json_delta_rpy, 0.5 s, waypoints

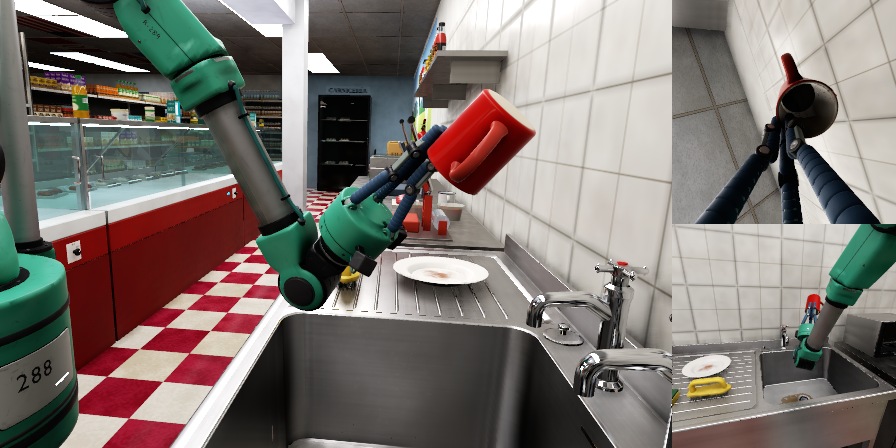R 715 25 358, 59 -32 74, 64 -37 -67, 8. Camera 658 -547 362, -12 97 -20, 99 12 2

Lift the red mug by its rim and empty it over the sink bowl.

{"done": true}
